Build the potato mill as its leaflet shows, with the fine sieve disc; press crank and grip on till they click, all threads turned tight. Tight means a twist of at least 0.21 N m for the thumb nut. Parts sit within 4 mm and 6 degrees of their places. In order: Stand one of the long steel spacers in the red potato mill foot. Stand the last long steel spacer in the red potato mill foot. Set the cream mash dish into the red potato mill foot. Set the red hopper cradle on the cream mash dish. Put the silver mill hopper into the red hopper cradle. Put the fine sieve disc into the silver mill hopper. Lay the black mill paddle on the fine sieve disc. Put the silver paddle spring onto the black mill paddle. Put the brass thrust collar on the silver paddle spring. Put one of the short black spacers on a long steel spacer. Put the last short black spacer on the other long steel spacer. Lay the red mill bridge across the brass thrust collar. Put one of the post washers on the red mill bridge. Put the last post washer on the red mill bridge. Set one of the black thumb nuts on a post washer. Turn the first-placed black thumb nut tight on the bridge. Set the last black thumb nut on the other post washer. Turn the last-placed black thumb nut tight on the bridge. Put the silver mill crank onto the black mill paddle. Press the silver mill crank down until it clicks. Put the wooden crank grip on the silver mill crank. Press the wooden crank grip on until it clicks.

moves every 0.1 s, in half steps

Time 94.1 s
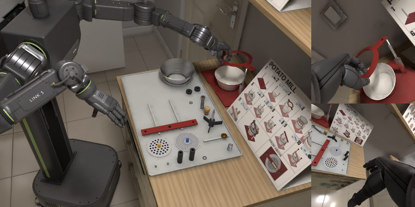C545 R465682418500600500597500477081t513490603i518589604m503590605r489590602l476588586e381657383 L580712532520598502411519458010t513471604i520448605m506448605r491464547l482465543e490672569

L497486504
L498486502
L498484502
L496484501
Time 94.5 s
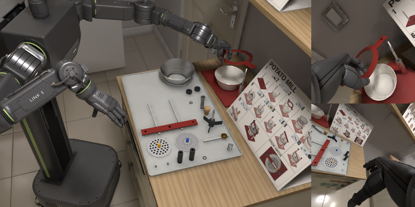C545 R465682418500600500597500477081t513490603i518589604m503590605r489590602l476588586e381657383 L580710532520598502411519458010t513471604i520448605m506448605r491464547l482465543e490671569

L496484501500502500500
L498484502
L497484504
hold
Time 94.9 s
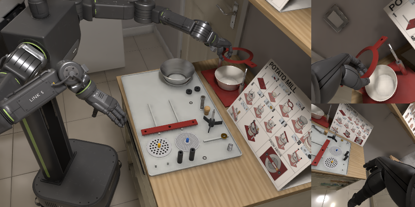C545 R465682418500600500597500477081t513490603i518589604m503590605r489590602l476588586e381657383 L580707532520598502411519459010t513471604i520448605m506448605r491464547l482465543e490670569

hold
hold
L496498501500500498500
L494498501502502498500
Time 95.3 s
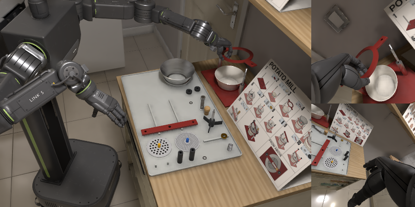C545 R465682418500600500597500477081t513490603i518589604m503590605r489590602l476588586e381657383 L580707532520598502411519459010t513471604i520448605m506448605r491464547l482465543e490670569

L490498503502506500500
L490496503502508500500
L487496504502510500500
L488496502502510500500
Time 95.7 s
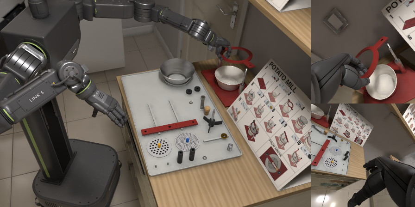C545 R465682418500600500597500477081t513490603i518589604m503590605r489590602l476588586e381657383 L578707532520598503409520464010t513471604i520448605m506448605r491464547l482465543e489670572

L487496504502508500500
L490496503502508500500
L492496503504506501500
L493496503506506501500
